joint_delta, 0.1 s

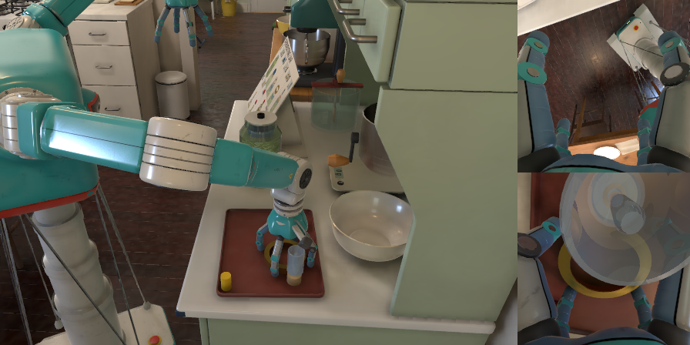R joints 79 76 -103 92 99 -59 -102, 458 -439 878, -1 0 -100, -64 77 0, 102, tips 0 -58 123, 57 0 123, 0 58 124, -58 0 123. L joints 119 45 -79 87 -58 98 -21, 420 91 1231, 0 0 -100, 0 -100 0, 126, tips 0 73 123, 73 0 123, 0 -73 123, -73 0 123. Torso joints 474. Base. Camera 116 -1025 1530, 36 76 -54, 91 -43 0

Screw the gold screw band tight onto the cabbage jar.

R500500500500500500500489t500507500i496500500m500496500r505500500 B500500500
